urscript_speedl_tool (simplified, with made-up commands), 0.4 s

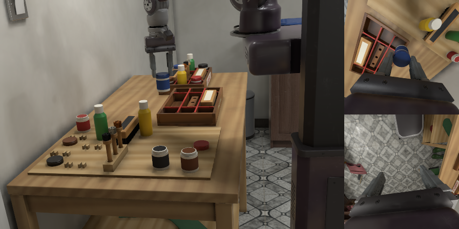R 575 126 1257, 0 100 0, -100 0 9, 94. L -57 299 1285, 0 100 -2, -98 0 -18, 45. Base. Camera 480, -3 33 94, 100 8 0

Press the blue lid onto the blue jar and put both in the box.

right: speedl(in_tool([-0.001, 0.000, 0.000, 0.00, 0.00, 0.00]), a=5)
right: rq_move(0)
left: speedl(in_tool([-0.210, -0.095, 0.048, 0.00, 0.00, 0.02]), a=5)
left: rq_move(160)
set_base([0.000, 0.000, 0.000])
